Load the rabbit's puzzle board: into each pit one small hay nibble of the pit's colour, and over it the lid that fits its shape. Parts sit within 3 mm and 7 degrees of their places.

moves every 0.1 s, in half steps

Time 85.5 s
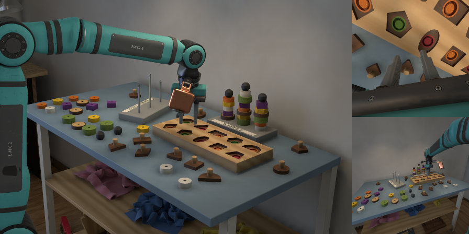C520 R511655645500600501600500492036

R388530464498454500500
R388532464500454500500
R390532465500456500500
R394528465500458502500
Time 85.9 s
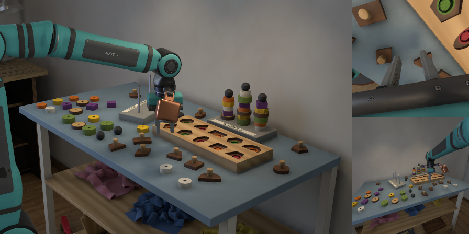C520 R492660638500600501598499520036

R404524469500462502500
R423516474500472500500
R447508480500484500500
R470502487
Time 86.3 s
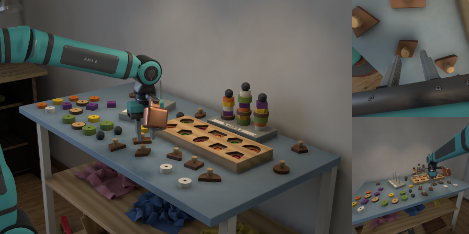C520 R478664633500600501593499537036

hold
hold
R498498500
hold
R498500500
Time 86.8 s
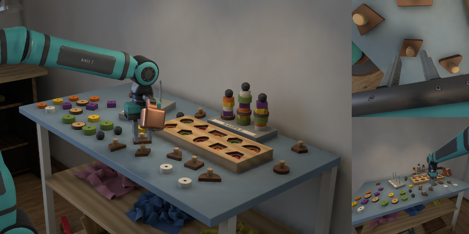C520 R476664633500600501592500538036

R498512500
R498524502498500500500
R498534502
R498538502
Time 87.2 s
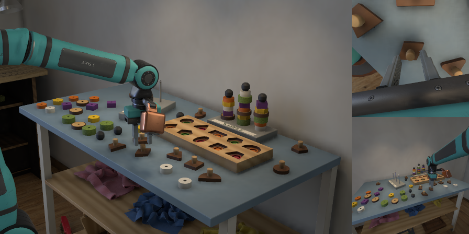C520 R476669633500600500592500538036

R498532500
R498522498
hold
R498502500
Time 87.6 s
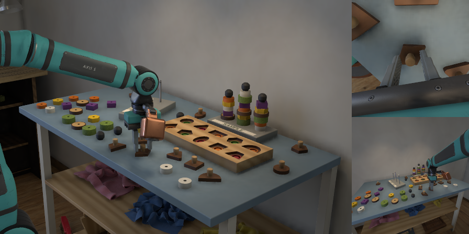C520 R476673633500600500592500538036

hold
R498498500500500500475
hold
hold
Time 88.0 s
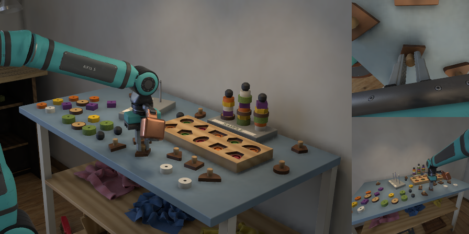C520 R476673633500600500592500538017

hold
R498488500
R500472502500500498494
R506450511
R516428527
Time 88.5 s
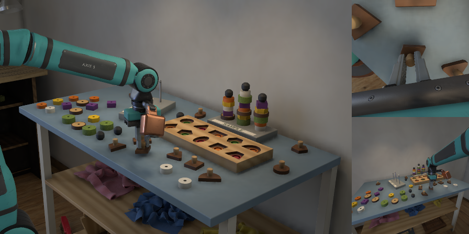C520 R476669634500600500592500538016

R527420549
R539426573500502502500
R547444590
R553466601502504500500
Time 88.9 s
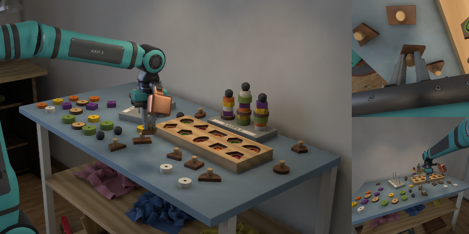C520 R482656645500600499593500537016

R554486608502504500500
R556502610
R555512604502504500500
R550518595
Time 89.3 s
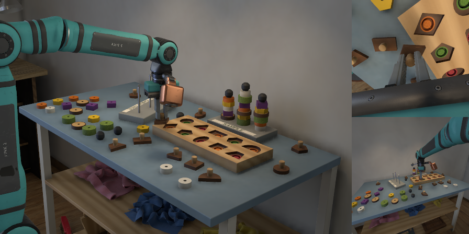C520 R492656664500600500594501535016

R541520575
R528520553
R518514529
R506508511
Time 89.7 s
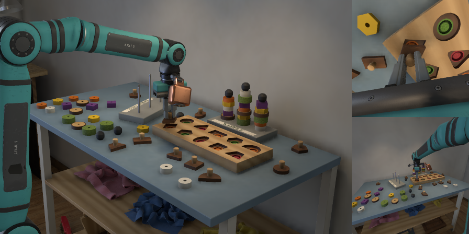C520 R498660675499600500594500534016

hold
hold
hold
R498500498
R498504498
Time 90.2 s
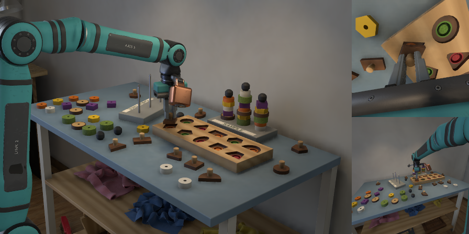C520 R498660675500600500594500534016

R498508498498500498500
R498510498
R498510500
R498512500
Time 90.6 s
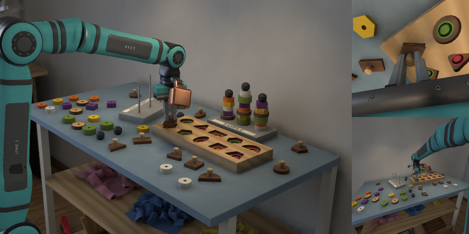C520 R498662675501600500594500534016

R500512498
R498512498
R498510498
R498510498
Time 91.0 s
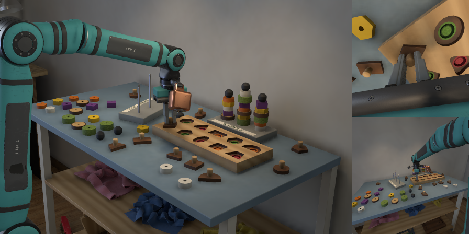C520 R498665675501600500594500534016

R500508498
hold
hold
hold
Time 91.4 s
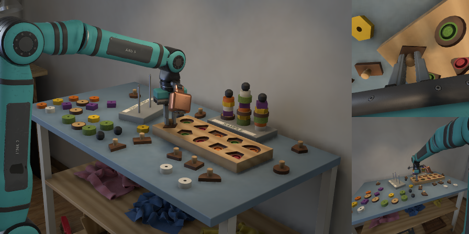C520 R498666675501600500594500534016

R498498498500500500514
hold
hold
hold
R498486502
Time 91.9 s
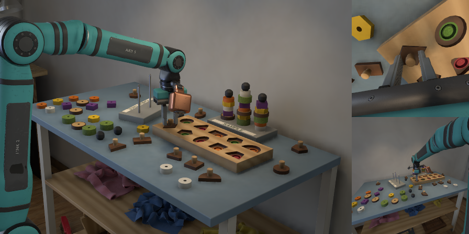C520 R498666675500600500594500534030

R499468504
R501442520502498500500
R503418545502494500500
R505410574500490500505
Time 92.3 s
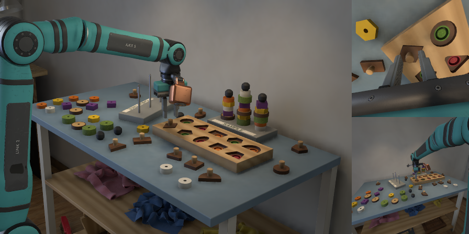C520 R499658678500600500593500536030

R505416598500486500500
R502430616500484500500
R499442625502484500500
R494452633502482500500
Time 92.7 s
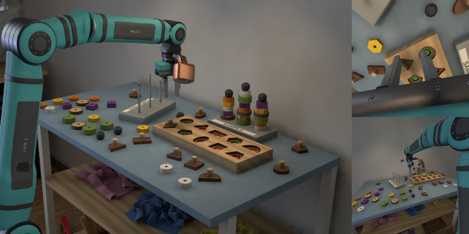C520 R499645697501600500590500544035

R489462634502482500500
R483470635502482500500
R479478634502482500500
R473484635502482500500
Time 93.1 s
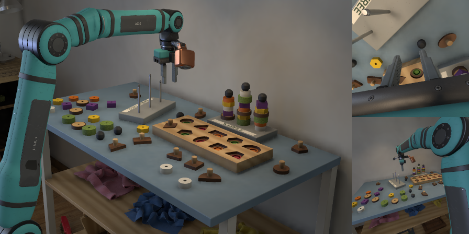C520 R497640721501600500585500553035

R467492635502482500500
R459500633502484502500
R451510630500484502500
R446518625502482500500
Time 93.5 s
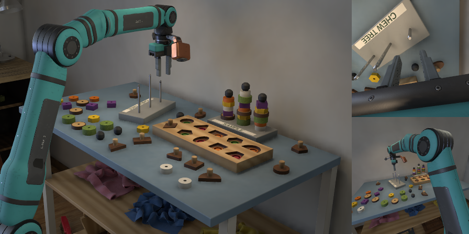C520 R490639745500600500579500561035

R440526622502482500500
R435534615502482500500
R430542611502484500500
R425552602502484500500
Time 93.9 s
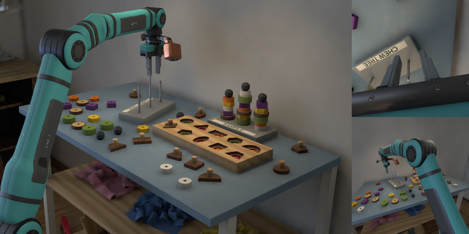C520 R479646766500600500572500570035

R420560595502482500500
R420566585502482500500
R424570573500484502500
R436562557500488500500
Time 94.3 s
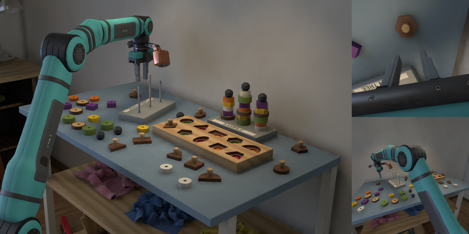C520 R465657781500600500564500577035

R451548539500492500500
R468530521502496500500
R485512508
R494502501
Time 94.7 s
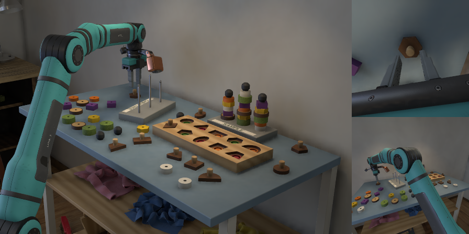C520 R459664787500600500561500579035

hold
hold
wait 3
R501496496
hold
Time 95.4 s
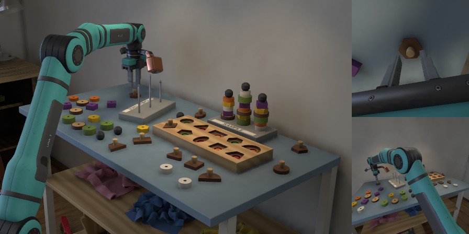C520 R459664787500600500561500579035

hold
hold
R498510498500498500500
R498524498
R498534498
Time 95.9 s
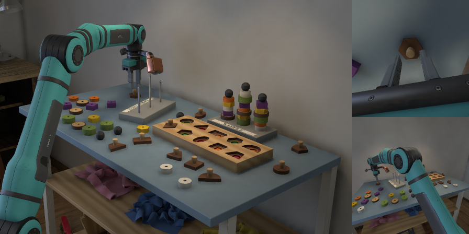C520 R459666787499600500561500579035

R498536498
R498528498
R498520498
hold
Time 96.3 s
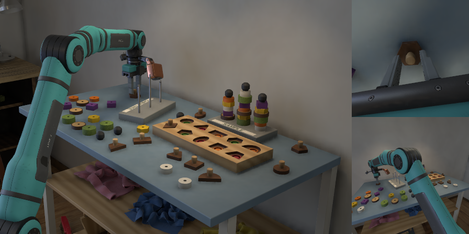C520 R459672787499600500561500580035

R498502498
hold
R498496498500500500475
hold
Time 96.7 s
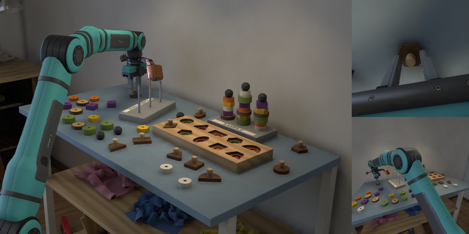C520 R459673787499600500561500580026

hold
hold
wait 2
R500486498
R503468496
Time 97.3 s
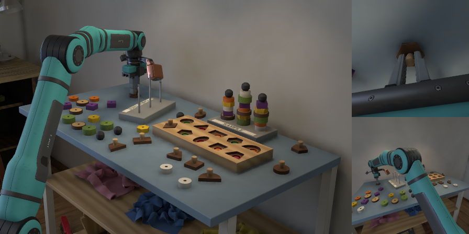C520 R459672787499600500561500580016

R510440487
R522412477
R536394461500498498500
R551392445500494498500
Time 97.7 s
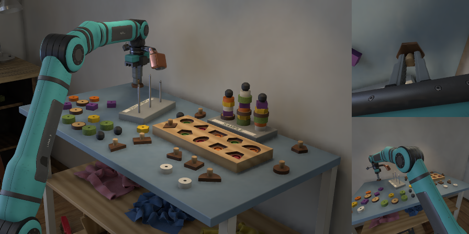C520 R464658782500600500560500580016

R561400433500492500500
R567410421500490500500
R570420414500490500500
R571430406500490500500
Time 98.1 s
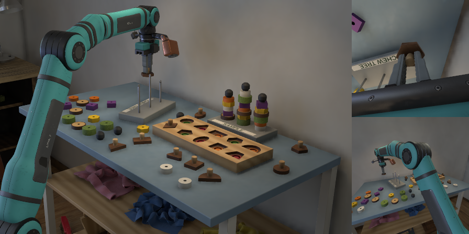C520 R475642769500600500555500583016

R572440400500490500500
R573450394500490500500
R570458387498490498500
R569466385498490498500
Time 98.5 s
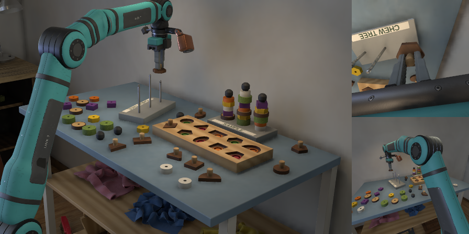C520 R488635751499600500550500587016

R565476383498490498500
R565482381500490500500
R563490378500490500500
R562496378500490500500
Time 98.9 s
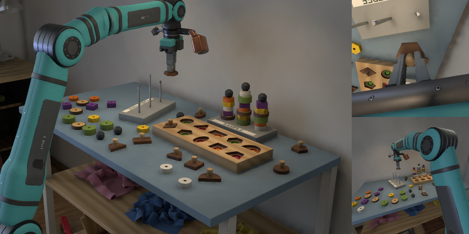C520 R500632731499600500544500590016

R560504378500490498500
R560510378498490498500
R560514378498490498500
R560520378498490500500
